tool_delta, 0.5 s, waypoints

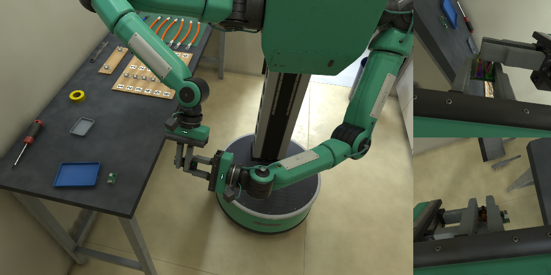R -64 698 501, -15 87 -47, -95 1 31, 13. L -50 717 519, -95 1 31, 15 -87 47, 29. Camera 1679, 0 76 65, 100 0 0

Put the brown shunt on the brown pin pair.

R506500499500500500499 L500500500500500500471
